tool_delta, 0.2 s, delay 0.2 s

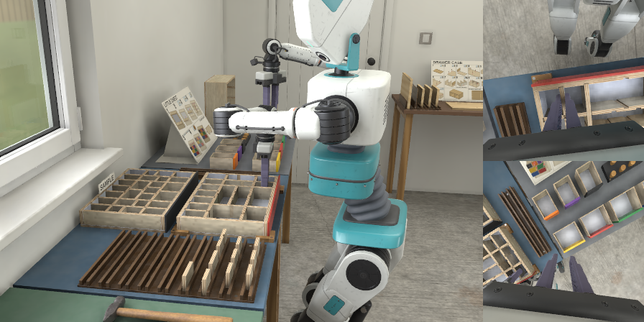R 117 427 1895, 0 100 0, 73 0 68, 30. L 85 629 1620, 0 100 0, -15 0 -99, 9. Base. Camera 666, 0 32 95, 100 0 0

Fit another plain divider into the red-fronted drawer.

R500500500 L500500500500500500518 B500500500
